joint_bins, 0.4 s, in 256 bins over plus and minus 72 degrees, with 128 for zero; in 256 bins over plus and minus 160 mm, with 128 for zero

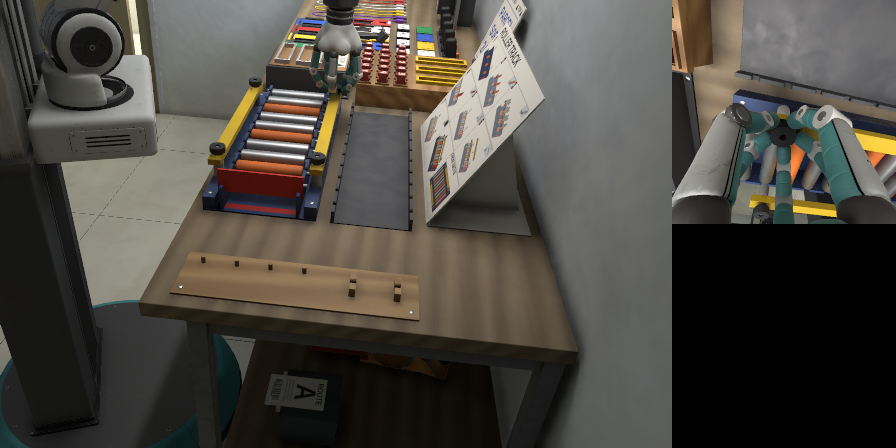R joints -17 27 102 0 51 170, 572 161 894, 0 0 -100, -89 -46 0, 27, tips 0 -22 145, 20 -7 145, 12 17 145, -13 18 146, -21 -7 146. Torso joints 609. Base. Camera 176 -1116 1425, 26 78 -56, 96 -27 6

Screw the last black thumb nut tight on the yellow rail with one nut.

128 128 128 128 128 126 51 128 127 128 129 128 128 128 129 128 127 129 128 126 128 127 128 128 128 128
